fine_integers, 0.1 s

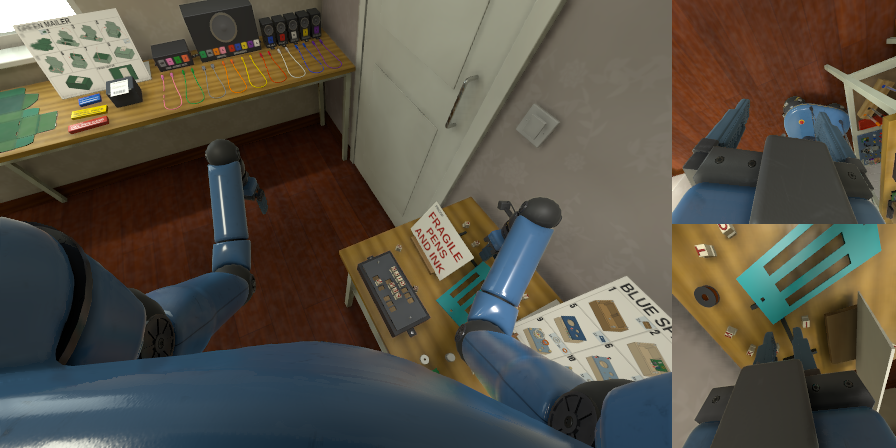R 495 -383 860, 0 0 -100, -37 93 0, 26. L 521 368 886, 0 0 -100, 0 -100 0, 94. Base. Camera 97 11 1586, 50 9 -86, 17 -98 0
49501,-38285,85991,-5929,30849,24,2623,52131,36787,88631,-31413,-1,3,9400,0,0,0

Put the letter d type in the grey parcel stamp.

54080,-38749,84327,-6478,30767,-45,2622,52095,36794,88644,-31416,-1,3,9400,-2,-6,1
